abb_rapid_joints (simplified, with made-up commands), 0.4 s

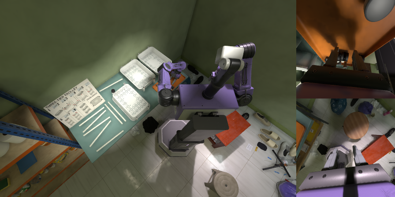R joints 145 -12 -4 131 -115 14 -67, 410 -251 164, 18 0 -98, 0 -100 0, 44. L joints 80 3 54 54 -40 -106 -143, 474 125 31, -38 40 -84, -72 -69 0, 44. Torso joints 825. Base. Camera -324 342 1259, 44 2 -90, 1 -100 -2
T_ROB_R: MoveAbsJ [145.5,-11.8,-4.4,130.8,-114.6,14.2,-66.9], v10, fine, tool0;
T_ROB_R: g_MoveTo 44.3;
T_ROB_L: MoveAbsJ [80.1,2.9,53.6,54.5,-39.6,-106.2,-143.1], v10, fine, tool0;
T_ROB_L: g_MoveTo 43.8;
Set_torso [825.1];
Set_base [0.0,0.0,0.0];

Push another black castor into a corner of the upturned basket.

T_ROB_R: MoveAbsJ [145.5,-11.7,-4.5,130.8,-114.6,14.2,-67.0], v10, fine, tool0;
T_ROB_L: MoveAbsJ [81.9,7.9,52.1,63.7,-42.7,-101.8,-141.7], v100, fine, tool0;
